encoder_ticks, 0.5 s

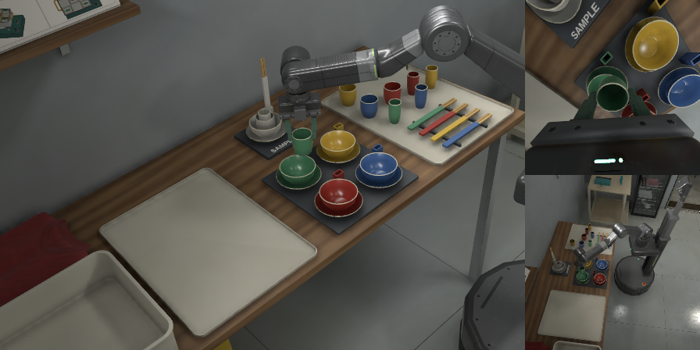R joints -34 66 32 0 83 85, 693 355 152, 0 -1 -100, -77 -64 1, 56. Torso joints 470. Base. Camera -182 1431 1155, 54 -56 -63, -77 -63 -11
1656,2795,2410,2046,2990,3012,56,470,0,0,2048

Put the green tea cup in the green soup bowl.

1628,2830,2365,2048,2998,3039,46,470,0,0,2048
